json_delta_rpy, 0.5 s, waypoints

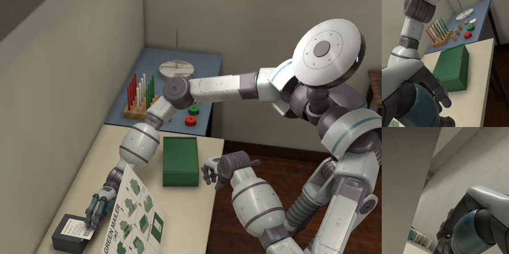R 917 -122 885, 58 66 -48, 34 34 88, 0, tips 22 48 153, 30 64 155, 6 67 154. L 452 -70 992, 0 -9 -100, -14 99 -9, 19, tips 21 -39 153, 30 -78 155, 6 -78 154. Base. Camera 1076 1097 2243, -32 -73 -60, -92 38 3

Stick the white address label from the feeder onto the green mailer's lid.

{"right": {"position": {"x": 0.1, "y": -0.7, "z": 9.8}, "rotation": {"roll": 2.2, "pitch": 3.4, "yaw": 0.1}, "thumb": {"thumb_x": 0.8, "thumb_y": 7.5, "thumb_z": -2.3}, "index": {"index_x": -0.7, "index_y": -6.7, "index_z": -2.6}, "middle": {"middle_x": 0.4, "middle_y": -2.9, "middle_z": -1.2}}, "left": {"position": {"x": -0.6, "y": 0.0, "z": 0.7}, "thumb": {"thumb_x": 0.0, "thumb_y": -0.3, "thumb_z": 0.3}, "index": {"index_x": 0.0, "index_y": -0.2, "index_z": 0.1}, "middle": {"middle_x": 0.0, "middle_y": -0.3, "middle_z": 0.4}}, "base": {"forward": -0.2, "left": 0.0, "turn_left": 0.0}}
